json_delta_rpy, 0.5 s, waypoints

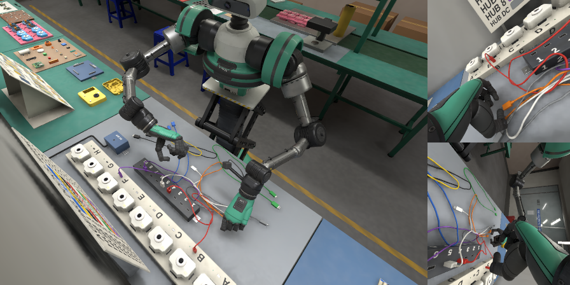R 518 67 158, 44 52 -74, -75 67 3, 13, tips 17 27 106, 18 67 108, 6 43 75, -10 40 66, -22 39 60. L 528 317 19, 0 1 -100, -100 -1 0, 11, tips 17 -29 106, 18 -65 108, 6 -43 74, -10 -40 66, -22 -39 60. Base. Camera 860 415 796, -58 -34 -74, -56 83 6

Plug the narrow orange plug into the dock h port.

{"right": {"position": {"x": 0.1, "y": -0.1, "z": 0.0}, "thumb": {"thumb_x": 0.1, "thumb_y": -0.2, "thumb_z": 0.0}, "index": {"index_x": 0.0, "index_y": 0.0, "index_z": -0.1}, "middle": {"middle_x": 0.0, "middle_y": 0.8, "middle_z": -0.3}, "ring": {"ring_x": -0.1, "ring_y": 0.0, "ring_z": -0.1}, "little": {"little_x": 0.3, "little_y": 0.0, "little_z": 0.1}}, "left": {"position": {"x": -0.6, "y": -0.9, "z": -25.8}, "rotation": {"roll": 0.0, "pitch": 0.6, "yaw": -0.7}, "grip": 0.12, "thumb": {"thumb_x": 0.0, "thumb_y": 0.1, "thumb_z": 0.0}, "index": {"index_x": -0.2, "index_y": -0.1, "index_z": 0.5}, "middle": {"middle_x": 0.0, "middle_y": -0.3, "middle_z": 0.6}, "ring": {"ring_x": -0.1, "ring_y": -0.5, "ring_z": -0.2}, "little": {"little_x": 0.5, "little_y": 0.2, "little_z": 0.5}}, "base": {"forward": 0.2, "left": 0.0, "turn_left": 0.0}}
